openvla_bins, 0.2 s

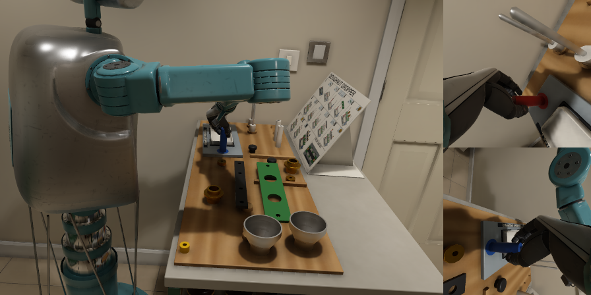R 6 -52 1190, 31 69 65, -65 -35 68, 26, tips 15 26 125, 21 66 126, 4 68 125. L 0 -156 1420, -51 78 35, 1 41 -91, 27, tips 15 -26 125, 21 -68 125, 4 -68 125. Base. Camera 532, 7 -91 -41

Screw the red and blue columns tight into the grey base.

128 128 128 128 128 128 47 128 130 128 128 125 128 128 126 128 128 128 128 128 128 128 49 128 127 128 128 130 128 128 131 128 128 128 128
